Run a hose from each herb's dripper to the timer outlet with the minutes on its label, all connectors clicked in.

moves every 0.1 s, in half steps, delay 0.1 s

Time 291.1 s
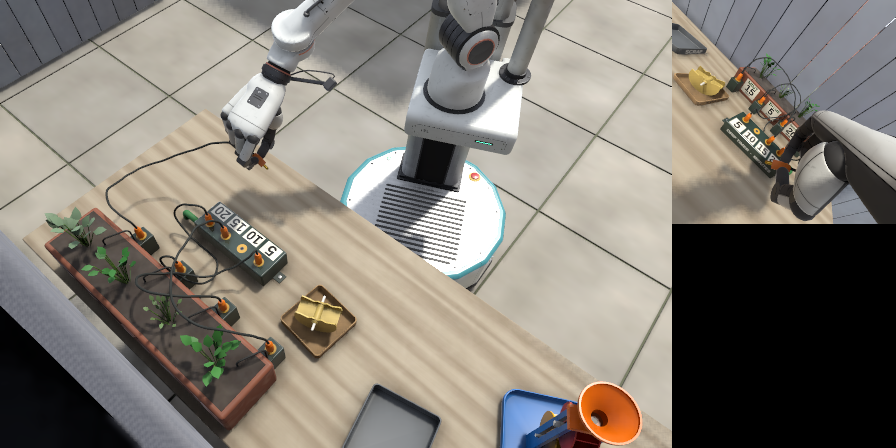C557 R459731443477597495449483416000t525550654i527579656m509564589r486561579l469559572e567617512

R519478452520506531500
R516480449523506533500
R513482446522506531500t504524487i505477486
R508484439523508528500t503520490i504481489m500500499l500501500
R502492439523510528500t503522488i504479487
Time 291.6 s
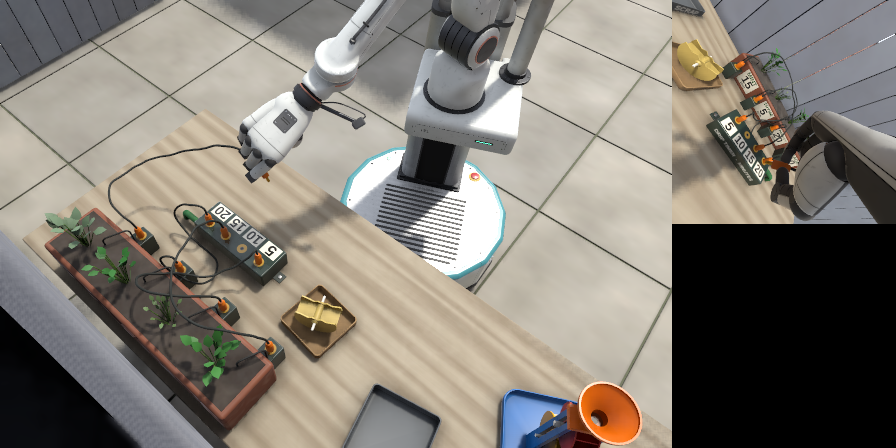C557 R461726430450585516449485416000t525550654i526579656m509564589r486561579l469559572e571617507

R493500437525514528500t504525486i505477485
R485506438524516524500t504526486i505476485m500500501
R478516436524518522500
R472524442522522523500
R469536447519524521500i505476484
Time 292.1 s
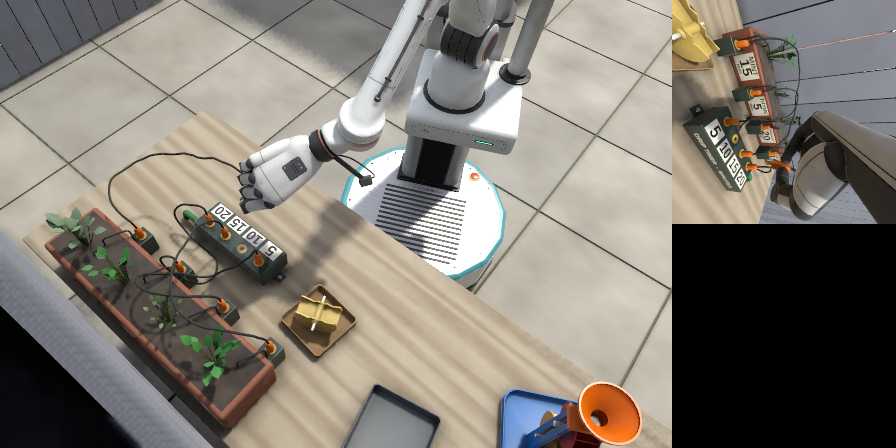C557 R458726416438568539440491420000t525550654i526579656m509564589r486562579l468560572e564623489

R468550451518524518500
R469572461514518512500
R471586473506508506500
R477574486501502504500
R484546495
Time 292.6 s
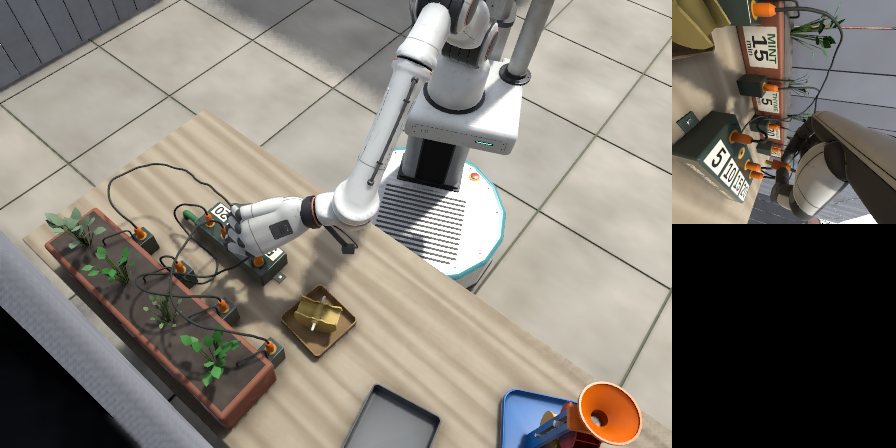C557 R451742405440553560427495432000t525550654i526579656m509564589r486562579l468560572e553644464

R491526499
R496516501t504525486i505477485
R499508502t503521489i504480488m500500499r499500499l500500499
Rt502517492i503484491m500501497r499501497l500501498
Rt502513494i502488494
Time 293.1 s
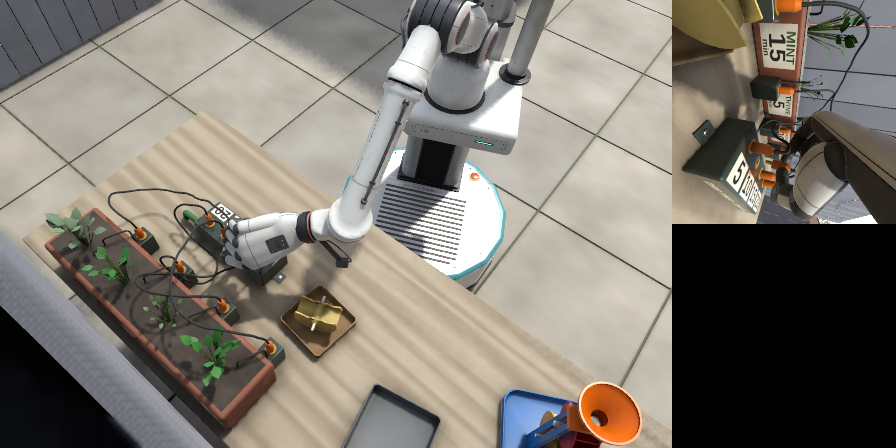C557 R448750404439552560427494432000t525550654i526579656m509564588r486561579l468560571e551649460

Rt502512494i502489494m500500499r500501499l501500500
Rm500499501r500500501
hold
hold
R499498502
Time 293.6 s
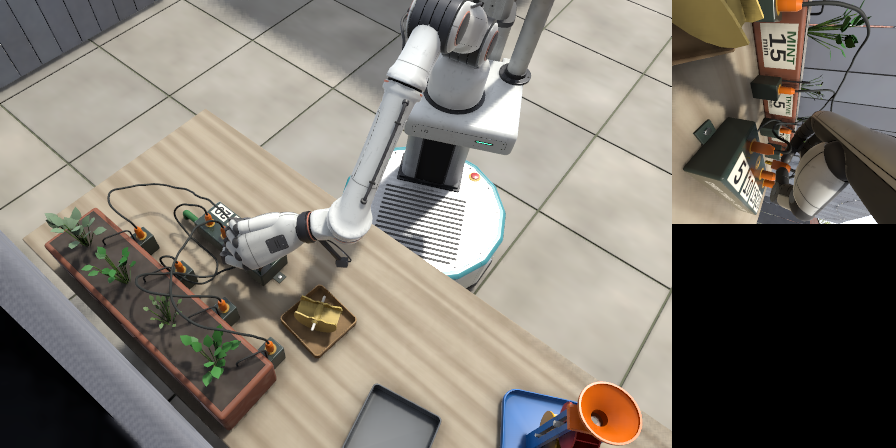C557 R448750404439553559427493431001t526550654i526579657m509564587r486562578l468560571e551649460

Rm500500501r500500501l501499501
hold
hold
R503506503507500502500
R503514503511500503500
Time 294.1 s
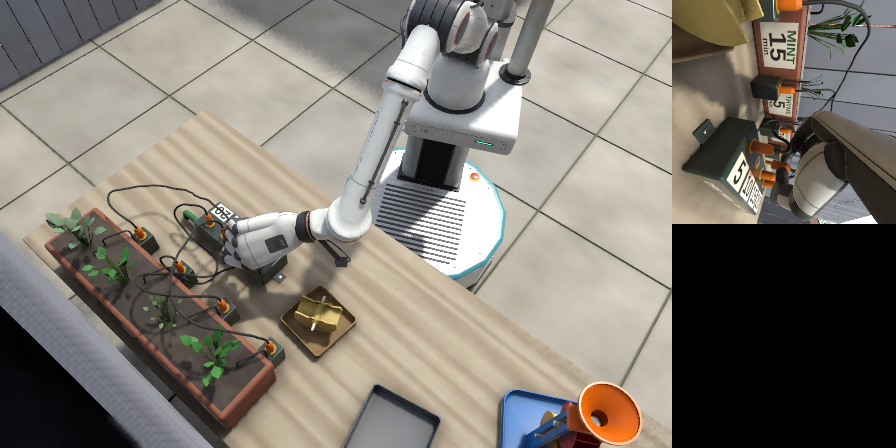C557 R448750404439551560428494431001t526550654i526579657m509564588r486562579l469559572e550650460

R502514501509500501500t502513494i503487493m500500501
R501504502504500501500t501512495i502488494
hold
R501498502
hold
